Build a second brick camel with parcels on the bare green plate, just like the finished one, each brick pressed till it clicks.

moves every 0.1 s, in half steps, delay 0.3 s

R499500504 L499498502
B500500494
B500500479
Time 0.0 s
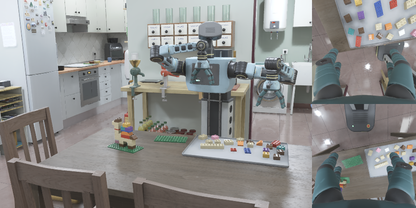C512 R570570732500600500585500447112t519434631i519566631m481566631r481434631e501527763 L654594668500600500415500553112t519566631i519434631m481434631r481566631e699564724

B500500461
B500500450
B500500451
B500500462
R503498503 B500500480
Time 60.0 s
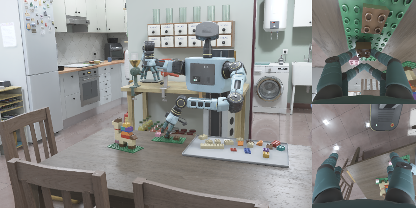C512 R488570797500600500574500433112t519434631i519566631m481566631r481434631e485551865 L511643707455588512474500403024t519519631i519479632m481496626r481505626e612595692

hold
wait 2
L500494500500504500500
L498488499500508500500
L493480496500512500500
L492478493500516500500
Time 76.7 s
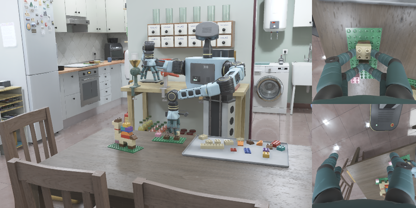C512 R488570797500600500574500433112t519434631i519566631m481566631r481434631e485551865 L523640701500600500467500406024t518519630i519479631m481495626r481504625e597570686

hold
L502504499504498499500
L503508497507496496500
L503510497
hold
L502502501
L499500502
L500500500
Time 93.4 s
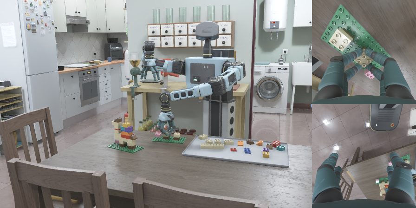C512 R488570797500600500574500433112t519434631i519566631m481566631r481434631e485551865 L513643705501600501409501457003t519509629i519490630m481490630r481510630e587571693

L502500501t499486493i500522488m500522488r500478488
Lt499500500i500501500m500499500r500499500
Lt500502500i500498500m500498500r500502500
Lt500504500i500496500m500496500r500504500
Lt500508500i500493500m500493500r500508500
Lt499510501i500491500m500492500r500509500
Lt499509502i500490501m500491501r500509501
Lt499504501i500491501m500492501r500504501
Li500497501m500496501r500501501
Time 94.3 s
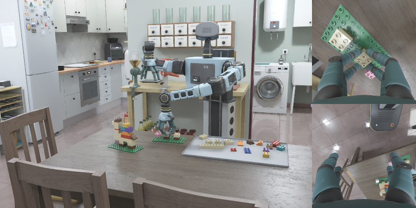C512 R488570797500600500574500433112t519434631i519566631m481566631r481434631e485551865 L513643705501600501410501457014t519515630i519485630m481484630r481516630e587571693

Li500501500m500500501
Lm500502500r500499500
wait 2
L502488499t500513500i500489500m500488500r500512500
L504474499i500488500r500513500
L512454495500494500500
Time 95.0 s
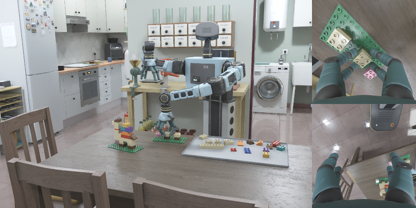C512 R488570797500600500574500433112t519434631i519566631m481566631r481434631e485551865 L513643705501600501410501457027t518521631i519478631m481478631r481521631e587571693

L525442487500486500500
L559440463500470500500
L592448442500456500500
L618462426500448500500e616476440
L628476419500448500500e624478449
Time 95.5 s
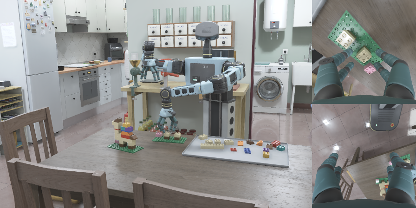C512 R488570797500600500574500433112t519434631i519566631m481566631r481434631e485551865 L515635703500600501412501453051t518534631i519467631m481467631r481533631e589568691

L633488418500448500500
L633496418501450498500
L635504419501450498500
L635510417501450498500
L633516416501448498500
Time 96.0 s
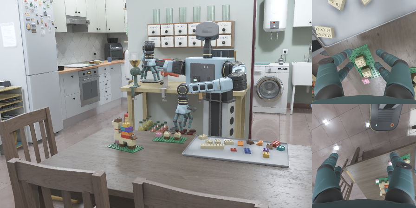C512 R488570797500600500574500433112t519434631i519566631m481566631r481434631e485551865 L542628685499600500438500422051t518534631i519466631m481466631r481534631e618563678

L630520420501448498500
L615526430499450498500
L594528442499456498500
L566530459499466498500
L540532476499478498500
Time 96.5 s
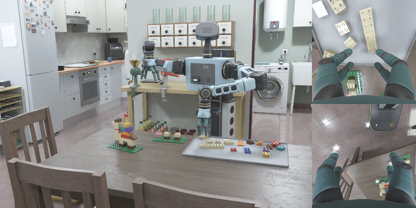C512 R488570797500600500574500433112t519434631i519566631m481566631r481434631e485551865 L569632667499600500471500404051t518534631i519466631m481466631r481534631e644562679

L520528489500488500500
L507522496
hold
hold
L501500502
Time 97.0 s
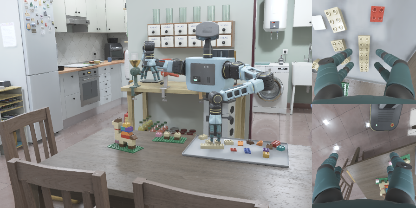C512 R488570797500600500574500433112t519434631i519566631m481566631r481434631e485551865 L578638662500600500487500401051t518534631i519466631m481466631r481534631e650563681

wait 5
L499498502
hold
hold
hold
L501514502t500495500i500505500m500505500r500495500
L502530501
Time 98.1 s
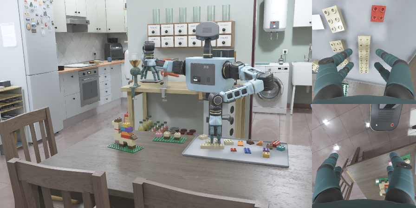C512 R488570797500600500574500433112t519434631i519566631m481566631r481434631e485551865 L578639662500600500487500401051t518534631i519466631m481466631r481534631e650564681

L502540501t500495500m500505500r500495500
L502542501t500495500i500505500m500505500r500495500e488504497
L501534502t500495500i500505500m500505500r500495500e488502497
L502524501t500495500m500505500r500495500e492502498
Lt500495500i500505500m500506500r500495500e498508501
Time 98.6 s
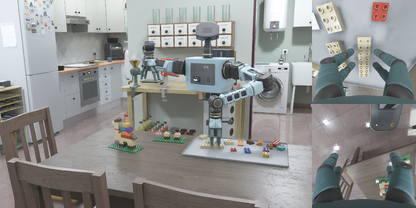C512 R488570797500600500574500433112t519434631i519566631m481566631r481434631e485551865 L578645662500600501487500401041t518528631i519471631m481471631r481529631e648565680

Lt500495500i500505500m500506500r500495500
L501500502t500495500m500506500r500495500
Lt501500500i500500501m500501500r500498500
Lt500489496i500517494m500518493r500482494
Lt500478490i500534483m500534482r500466483
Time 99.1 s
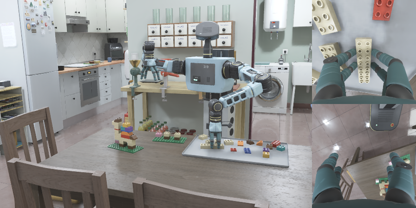C512 R488570797500600500574500433112t519434631i519566631m481566631r481434631e485550865 L578648662500600500487500401029t518522631i519477631m481478632r481523631e648566680

L502494501t500470484i500544472m500544471r500456472
L500486500m500543472
L497470503i500542473
L491454508t500472486r500458473
L470440523500504500500
L444434540500508500500
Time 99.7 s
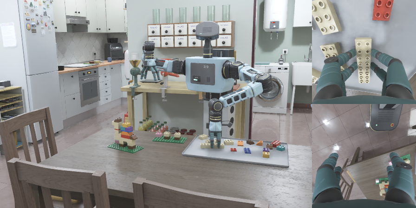C512 R488570797500600500574500433112t519434631i519566631m481566631r481434631e485550865 L578646662500600500487500401024t519519630i519479631m481480631r481520631e648566680

L416436559500510500500e441486482
L397446574500510500500
L386458581501510498500
L381466586500510500500
L378474587500510500500
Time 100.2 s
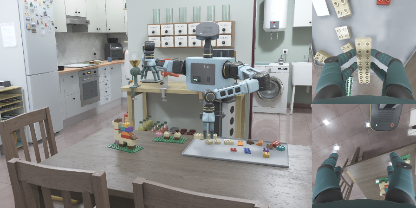C512 R488570797500600500574500433112t519434631i519566631m481566631r481434631e485551865 L565633671500600500483500402024t519519630i519479631m481480631r481520631e640563678

L378482589499510502500
L378490587499510502500
L379498585499510502500
L392506576501510502500
L410514565501510502500
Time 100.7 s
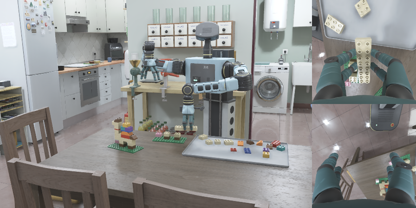C512 R488570797500600500574500433112t519434631i519566631m481566631r481434631e485551864 L539628689501600500475500403024t519519630i519479631m481480631r481520631e614564679

L441526545
L467532526499504502500
L489532509
L498522501
L500512500
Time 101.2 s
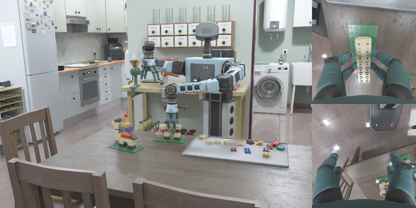C512 R488570797500600500574500433112t519434631i519566631m481566631r481434631e485551864 L521631702501600500470500405024t519519630i519479631m481480631r481520631e597566685

hold
hold
hold
L504500499
hold
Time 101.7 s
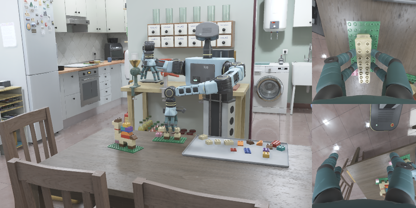C512 R488570797500600500574500433112t519434631i519566631m481566631r481434631e485551865 L520635702500600500469500405024t519519630i519479631m481480631r481520631e594568687

L506502500500502500500
L508504500502506501500
L510508501502506501500
L508508502
L504506501
L502506501
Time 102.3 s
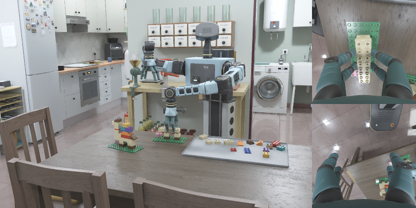C512 R488570797500600500574500433112t519434631i519566631m481566631r481434631e485551865 L521636702500600500468500405024t519519630i519479631m481480631r481520631e595568686

L502508501t500473487
L502512501
L504516499
L502522499
L502526499
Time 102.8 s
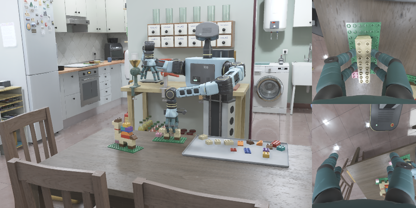C512 R488570797500600500574500433112t519434631i519566631m481566631r481434631e485551865 L521637703500600501467501406024t519519630i519479630m481480631r481520631e595569687

L502526499t500472486i500542474
L504524499
hold
L502516499
L502506499
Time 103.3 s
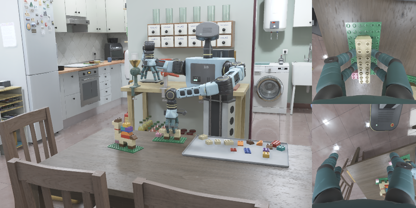C512 R488570798500600500574500433112t519434631i519566631m481566631r481434631e485551864 L521638703499600501467500406024t519519630i519479630m481480631r481520630e595570687

L504500501
L504500501
hold
hold
Lt500476488i500536480m500537479r500461477
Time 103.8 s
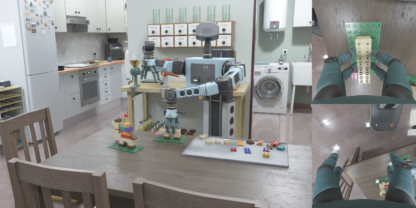C512 R488570797500600500574500433112t519434631i519566631m481566631r481434631e485551864 L521638703500600501467501406024t519519630i519479630m481480631r481520630e595570687

Lt500484494i500532486m500532486r500468486
L502500499t500501503i500508501m500508501r500493501
Lt500526505i500476505m500475505r500524505
Lt500538503i500462502m500463502r500537502
Lt500536499i500461499m500457498r500539499
Lt500523497i500470496r500530496
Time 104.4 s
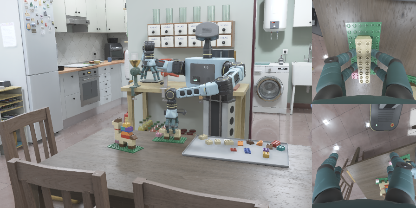C512 R488570797500600500574500433112t519434631i519566631m481566631r481434631e485551864 L521638703500600501467501406026t519521630i519479631m481480631r481521631e595570687

Lt500513497i500484496m500483496
hold
L504498501t500498499i500503499m500504499r500497499
L513496500t500489499i500511499m500511499r500489499
L526492497500498500500m500511500
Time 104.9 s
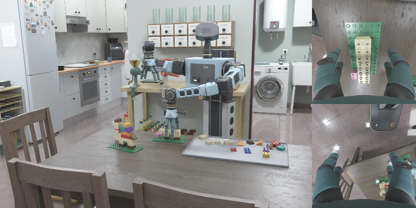C512 R488570797500600500574500433112t519434631i519566631m481566631r481434631e485551864 L521638702500600501467501406109t519562632i519437632m481437632r481563632e595570687

L548490493500494500500t500489499i500511499m500511499r500490499e540486478
L572488490500492500500t500488500i500512500m500511500r500490500
L603488485500490500500t500488494i500512495m500511497r500489497
L628488482500488500500t500487488i500513489m500512490r500488492
L648490479501488498500t500483483i500517484m500514486r500487487
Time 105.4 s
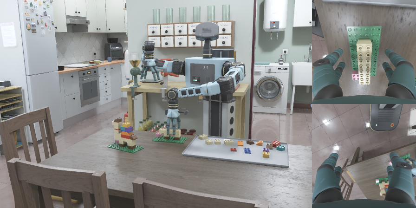C512 R488570797500600500574500433112t519434631i519566631m481566631r481434631e485551865 L526637702500600500468500405088t519552631i519448631m481448631r481553631e602568683

L654492479501488498500t500486485i500515484m500516483r500484483
L657494478501488498500t500490490i500512488m500513487r500487486
L656498480501488498500t500497496i500505495m500509491r500490490
L656500480501488498500t500498498i500503497m500503496r500496496
L656504480501486498500i500502498m500502498r500498498
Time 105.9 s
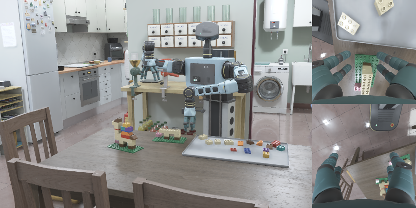C512 R488570797500600500574500433112t519434631i519566631m481566631r481434631e485551865 L551635698499600500476500403046t518530615i519468618m481465619r481536621e624565677

L654510479501486498500t500498499i500503499m500502500r500498500
L652516480501486498500t500494497i500509496m500509496r500491496
L635522482501488496500t500498499i500502499m500503499r500497499
L611528485501490498500t500496498i500506496m500507496r500493496
L576536491501492498500t500503502i500496501m500496501r500504501
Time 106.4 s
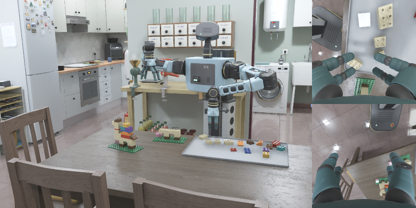C512 R488570797500600500574500433112t519434631i519566631m481566631r481434631e485551865 L587635692499600500486499401034t519525610i519475611m481475611r481526611e664561687

L545540495t500503501i500496501
L521534498r500505501
L511524499m500497501
hold
hold
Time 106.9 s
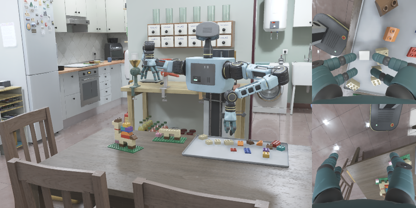C512 R488570797500600500574500433112t519434631i519566631m481566631r481434631e485551864 L605641689499600500492500400031t519524610i519477609m481477609r481523610e676558696

hold
hold
L499514502
L499530502
L501540502
L501540502
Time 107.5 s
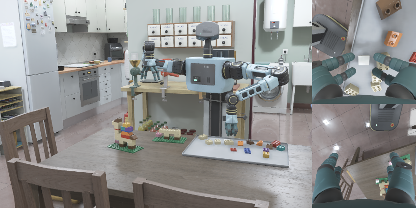C512 R488570797500600500574500433112t519434631i519566631m481566631r481434631e485551865 L606645689500600500492500400034t519525610i519475610m481475610r481526610e676559696

L502534501
L502526501
L500518500
L501518502
Lr500503503
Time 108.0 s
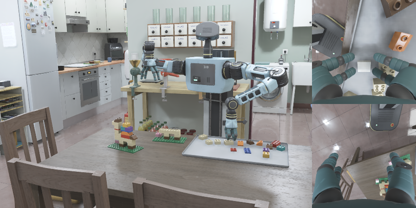C512 R488570797500600500574500433112t519434631i519566631m481566631r481434631e485551865 L606652689500600500492500400034t519525610i519475610m481475610r481525609e673561694

Li500497502
Li500495504r500501501
Li500494505
Li500493505
Li500492505
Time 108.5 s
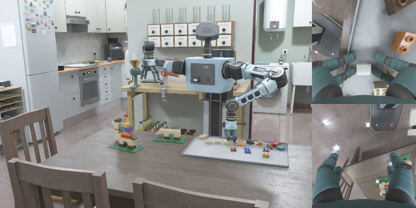C512 R488570797500600500574500433112t519434631i519566631m481566631r481434631e485551864 L606654689500600500492500400031t519525610i519478607m481475610r481526610e672561693

Lt500491499i500502503m500509499r500490499
Li500503502
Lt500495499
Lt500499500i500501501m500501499r500499499
Lt500499499i500502499m500504497r500496497
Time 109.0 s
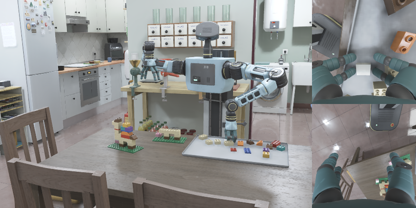C512 R488570797500600500574500433112t519434631i519566631m481566631r481434631e485551865 L606654689500600501492501400029t519524610i519478608m481476610r481525610e672561693

Li500502498m500505496r500494496
Lm500505497r500494497
Lt500499499
Li500501500
hold
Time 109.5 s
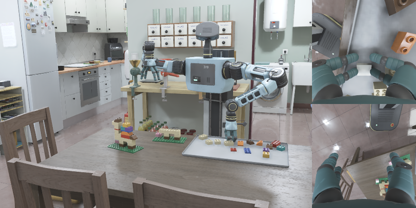C512 R488570797500600500574500433112t519434631i519566631m481566631r481434631e485551865 L606654689500600500493500400017t519517608i519483607m481481608r481520608e672561693

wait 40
L498502501
L491502503
L481502509
L467502513
L458502515
L453502517e455512470
L456502514
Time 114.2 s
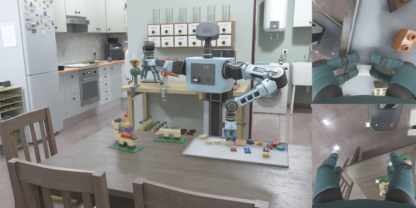C512 R488570797500600500574500433112t519434631i519566631m481566631r481434631e485551864 L604654690499600500493500400016t519516607i519484607m481481608r481520608e670562691

L467502513
L479502508
hold
hold
L499502502
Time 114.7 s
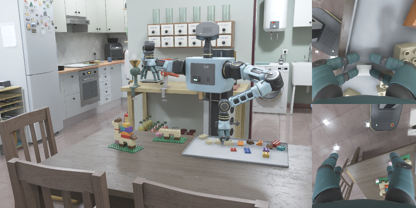C512 R488570797500600500574500433112t519434631i519566631m481566631r481434631e485551865 L595654693500600500493500400016t519516607i519484607m481481608r481519608e663565687

hold
hold
Lt500501500i500499500m500503499r500497499
Lt500505502i500495502m500499501r500501501
Lt500509504i500490504m500494503r500506503
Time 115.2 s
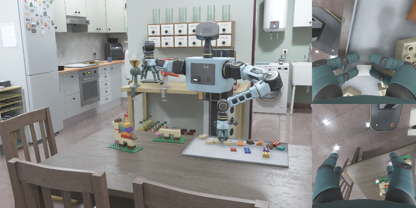C512 R488570797500600500574500433112t519434631i519566631m481566631r481434631e485551865 L594654693499600500493500400016t519516607i519484607m481481608r481519608e662565686

Lt500510504i500489505m500492504r500508504
Lm500492504r500508504
L501502502t500506502i500492503m500493503
Lt500505502i500492503r500505502
Li500491503m500495502r500505502
Li500491504m500495502
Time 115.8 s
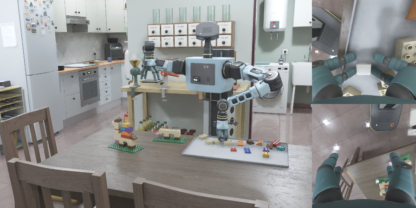C512 R488570797500600500574500433112t519434631i519566631m481566631r481434631e485551865 L594654693500600500492500400032t519525611i519478610m481475611r481525611e662565686

Li500490504
Li500490504
Li500489504m500496502
Lt500503501i500489504
Li500488504
Li500488504
Li500487504
hold
Li500487504m500497501
Li500487504
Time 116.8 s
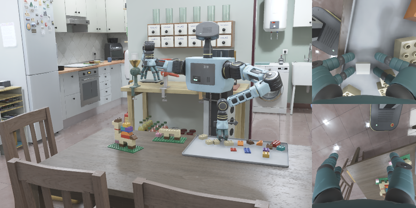C512 R488570797500600500574500433112t519434631i519566631m481566631r481434631e485551865 L594654693500600500492500400037t519528612i519474611m481472612r481528612e662565686

Li500486504
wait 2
L503498505m500498500
L503486505498498499500i500487503r500502500
L501476504498490499500m500499500
L499466502498478499500t500500499i500490501m500500499r500500499
L496460501500462500500t500499499i500498498m500501499r500499499
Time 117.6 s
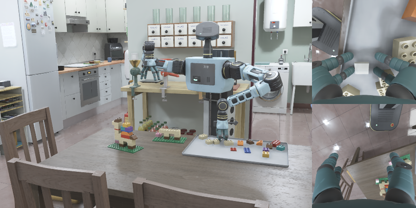C512 R488570797500600500574500433112t519434631i519566631m481566631r481434631e485551865 L594653693500600501492501400042t519528613i519470614m481471613r481529613e663564686

L491458502500450500500i500503497
L487460500500444500500i500504497
L487466500500440500500
L487472502500440500500
L487478500500440500500i500501499
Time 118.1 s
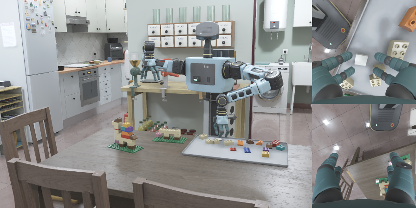C512 R488570797500600500574500433112t519434631i519566631m481566631r481434631e485551865 L593645693500600500520500402040t519527612i519471613m481472612r481527612e664563687

L489488501500446500500
L491496502500454500500
L496510501499468502500
L499518502499480502500
L501520502
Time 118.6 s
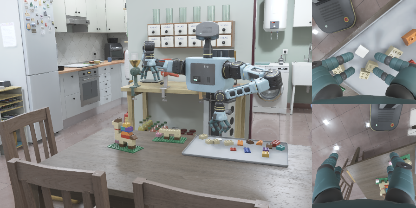C512 R488570797500600500574500433112t519434631i519566631m481566631r481434631e485551865 L590641693500600500555500417039t519527612i519472612m481473612r481527612e663563686

L501516502500496500500
hold
hold
L502502501
hold
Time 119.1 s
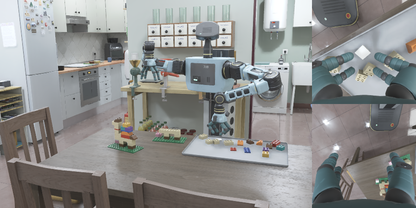C512 R488570797500600500574500433112t519434631i519566631m481566631r481434631e485551865 L590644693500600500565500424039t519527612i519473612m481472612r481527612e661564686

L502500501
hold
L500498500500502500500t500498499i500503499m500503499r500497499
L500494500500508500500t500492497i500512495m500512495r500488495
L502492501500516500500t500497499i500505498m500505498r500495498
L502490501500528500500t500492495i500512493m500512493r500488493
L502490501500540500500t500503500i500495501m500495501r500505501
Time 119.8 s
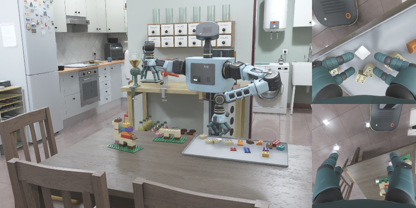C512 R488570797500600500574500433112t519434631i519566631m481566631r481434631e485551865 L590644693500600500564500423033t519525611i519475611m481475611r481524611e661564686

L500488500500556500500
L501488498500566500500
L501490498500572500500e499490498
L503492497500574500500
L502494499500574500500
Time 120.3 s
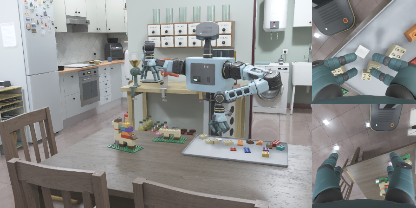C512 R488570797500600500574500433112t519434631i519566631m481566631r481434631e485551865 L590642693500600500537500407032t519525610i519476610m481476610r481524609e662563686

L502494499500574500500
L501494498500572500500
L501496496498572499500
L501496496498572499500
L503498497500574500500
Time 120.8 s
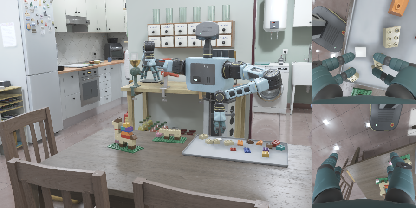C512 R488570797500600500574500433112t519434631i519566631m481566631r481434631e485551865 L590641692500600500488500401034t519525610i519475610m481475610r481525610e662562686

L503498497500574500500
L502500499500574500500
L501500498500574500500
L501500498500574500500
L501500496500574500500
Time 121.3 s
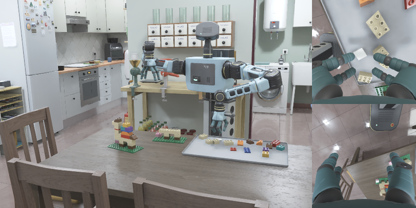C512 R488570797500600500574500433112t519434631i519566631m481566631r481434631e485551865 L590641691500600500434500425034t519525610i519475610m481475610r481525610e662562686

L503502497500574500500
L503504497500572500500e499494498
L502504499500568500500
L501504498500560500500
L500506500500548500500
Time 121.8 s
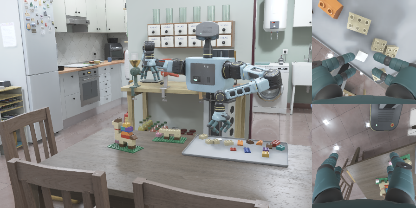C512 R488570797500600500574500433112t519434631i519566631m481566631r481434631e485551865 L590641691500600500406500466034t519525610i519475610m481475610r481525610e662562686

L500510500500534500500
L502514501499522502500
L502516501
L502512501
hold
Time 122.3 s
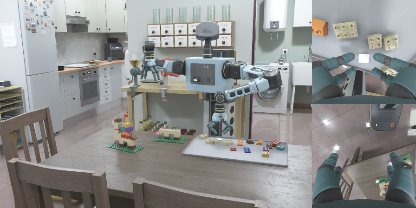C512 R488570797500600500574500433112t519434631i519566631m481566631r481434631e485551865 L590643690500600500400500504034t519525610i519475610m481475610r481525610e662561685

hold
L501502502
hold
L501500502
L502502501
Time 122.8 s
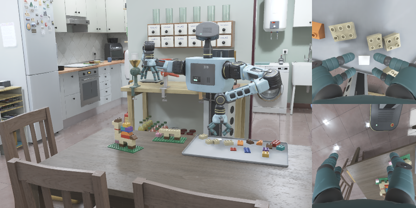C512 R488570797500600500574500433112t519434631i519566631m481566631r481434631e485551865 L590645690500600500400500507034t519525610i519475610m481475610r481525610e661562685

L500512500
L499528502500502500500
L499538502
L499540502
L502534501
L504530501
